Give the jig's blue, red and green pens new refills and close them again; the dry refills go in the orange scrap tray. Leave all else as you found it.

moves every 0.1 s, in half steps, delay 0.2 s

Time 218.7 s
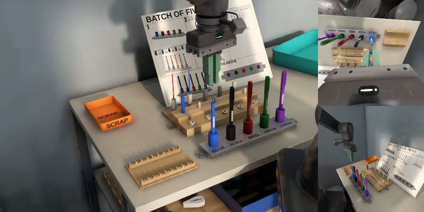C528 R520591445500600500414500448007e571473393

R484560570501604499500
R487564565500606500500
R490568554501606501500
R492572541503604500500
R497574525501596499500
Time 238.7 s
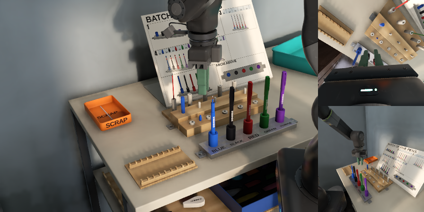C528 R516605461500600499524501597018e552478411

R498570510501432501500
R501558501501462501500
R501544499
R500524497500498500500
hold
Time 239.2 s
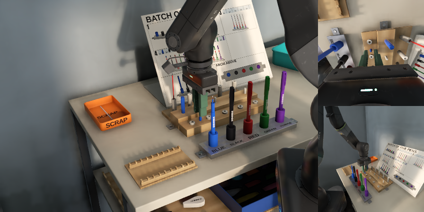C528 R515626468500600500457500590018e537487426

hold
hold
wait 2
R503498497
hold
hold
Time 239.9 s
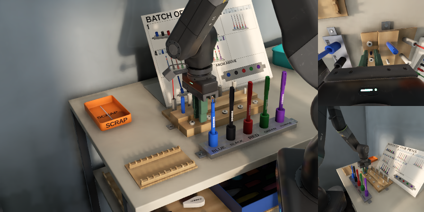C528 R515629468500600500456500590018e535489428

hold
R501500499500500500489
hold
hold
hold
hold
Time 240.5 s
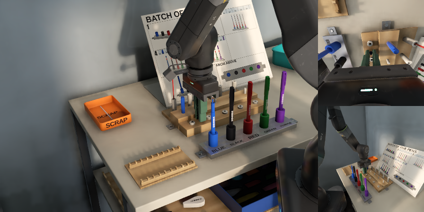C528 R515629468500600499456500590008e535489428

hold
R500492497
R500480497
R502454496501478501500
R503424492501436501500
R506406480500406500500
R507402466501394499500
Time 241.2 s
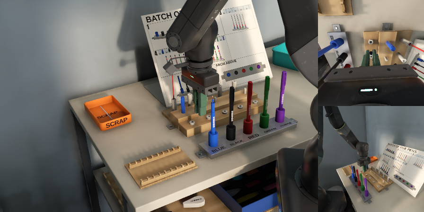C528 R515622467500600500444500583008e538486425

R508408451501388499500
R514418437500386500500
R516432427499390499500
R516446418499398499500
R513468430499414499500
